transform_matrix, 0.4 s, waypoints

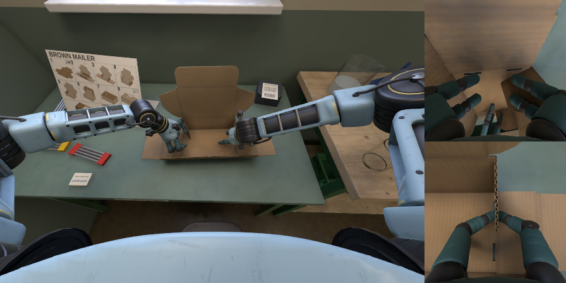R 496 -102 23, 48 3 -88, 5 -100 -1, 0, tips 19 -4 130, 19 8 130, -19 69 130, -19 -67 132. L 478 126 33, 16 -37 -91, 99 4 15, 44, tips 19 30 114, 19 -30 114, -19 -30 114, -19 30 114. Base. Head 0 57. Camera 120 1 579, 54 0 -84, 0 -100 0
right matrix: 0.874 0.045 0.483 0.496 0.037 -0.999 0.027 -0.102 0.484 -0.006 -0.875 0.023; gripper: 0.000; thumb: 0.019 -0.004 0.130; index: 0.019 0.008 0.130; middle: -0.019 0.069 0.130; ring: -0.019 -0.067 0.132
left matrix: 0.021 0.987 0.159 0.478 0.927 0.040 -0.374 0.126 -0.375 0.155 -0.914 0.033; gripper: 0.044; thumb: 0.019 0.030 0.114; index: 0.019 -0.030 0.114; middle: -0.019 -0.030 0.114; ring: -0.019 0.030 0.114
base: 0.000 0.000 0.000
head: -0.001 0.998

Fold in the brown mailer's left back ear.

right matrix: 0.879 0.040 0.476 0.497 0.038 -0.999 0.013 -0.104 0.476 0.007 -0.879 0.013; thumb: 0.019 0.020 0.114; index: 0.019 -0.030 0.100; middle: -0.019 0.067 0.131
left matrix: 0.022 0.966 0.258 0.505 0.972 0.039 -0.230 0.099 -0.233 0.256 -0.938 0.036; thumb: 0.018 0.030 0.114; index: 0.019 -0.031 0.114; middle: -0.019 -0.031 0.114
head: 0.000 0.998
